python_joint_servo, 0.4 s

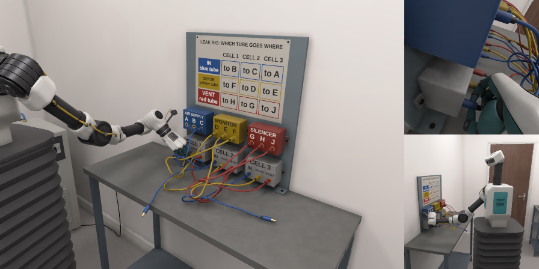R joints 38 5 45 -38 -78 120, 582 -407 43, 35 -12 -93, -32 -95 0, 2, tips 16 34 106, 19 56 110, 6 45 63, -10 43 56, -22 42 51. Torso joints 443. Base. Camera -557 -994 636, 86 37 -36, 40 -91 1
arm.servo_j([0.663, 0.092, 0.791, -0.664, -1.354, 2.092])
arm.gripper.move(0.002)
arm.move_thumb(0.016, 0.034, 0.106)
arm.move_index(0.019, 0.056, 0.110)
arm.move_middle(0.006, 0.045, 0.063)
arm.move_ring(-0.010, 0.043, 0.056)
arm.move_little(-0.022, 0.042, 0.051)
torso.move(0.443)
base.move(0.000, 0.000, 0.000)

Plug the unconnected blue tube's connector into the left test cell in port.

arm.servo_j([0.660, 0.097, 0.790, -0.655, -1.349, 2.087])
arm.gripper.move(0.011)
arm.move_thumb(0.017, 0.029, 0.107)
arm.move_index(0.017, 0.066, 0.107)
arm.move_middle(0.006, 0.043, 0.074)
arm.move_ring(-0.010, 0.040, 0.065)
arm.move_little(-0.021, 0.039, 0.058)
base.move(0.000, 0.000, 0.001)
